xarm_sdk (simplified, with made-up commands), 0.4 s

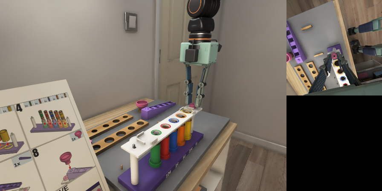R 408 -77 160, 0 0 -100, -100 5 0, 22. Base. Camera 193 414 345, 64 -70 -32, -74 -67 -1
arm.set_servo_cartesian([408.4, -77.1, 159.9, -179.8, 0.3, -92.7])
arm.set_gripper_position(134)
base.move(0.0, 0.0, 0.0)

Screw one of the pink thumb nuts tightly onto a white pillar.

arm.set_servo_cartesian([406.6, -75.5, 158.8, -180.4, 0.6, -143.7])
arm.set_gripper_position(100)
base.move(-0.3, 0.1, 0.0)
